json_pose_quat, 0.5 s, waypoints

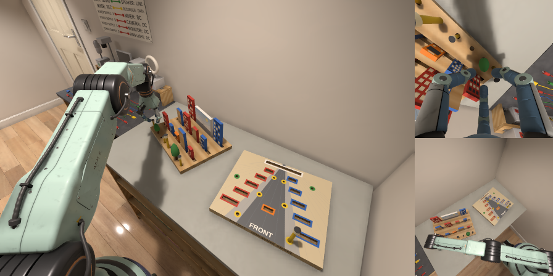R 532 482 122, 8 7 -99, 8 99 8, 34, tips 0 -25 146, 22 12 146, -22 12 146. Base. Camera 99 -220 683, 57 47 -67, 62 -79 -3
{"arm": {"position": [0.532, 0.482, 0.122], "rotation": [0.039, 0.040, 0.998, 0.037], "gripper": 0.034, "thumb": [0.000, -0.025, 0.146], "index": [0.022, 0.012, 0.146], "middle": [-0.022, 0.012, 0.146]}, "base": [0.000, 0.000, 0.000]}

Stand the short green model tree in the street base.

{"arm": {"position": [0.534, 0.485, 0.115], "rotation": [0.042, 0.036, 0.998, 0.041]}}
